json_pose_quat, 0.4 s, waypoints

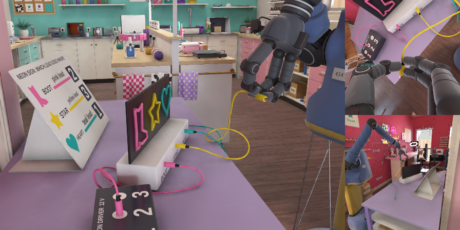R 740 176 220, 41 -9 -91, -89 -24 -38, 1, tips 0 -13 158, 15 10 160, -15 12 160. Base. Camera 1203 697 391, -43 -85 -30, -89 46 -1
{"arm": {"position": [0.740, 0.176, 0.220], "rotation": [0.096, -0.764, 0.607, -0.195], "gripper": 0.001, "thumb": [0.000, -0.013, 0.158], "index": [0.015, 0.010, 0.160], "middle": [-0.015, 0.012, 0.160]}, "base": [0.000, 0.000, 0.000]}

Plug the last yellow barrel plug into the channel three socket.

{"arm": {"position": [0.810, 0.211, 0.218], "rotation": [0.088, -0.846, 0.398, -0.344], "gripper": 0.000, "thumb": [0.000, 0.001, 0.149], "index": [0.015, -0.003, 0.153], "middle": [-0.015, -0.001, 0.153]}}
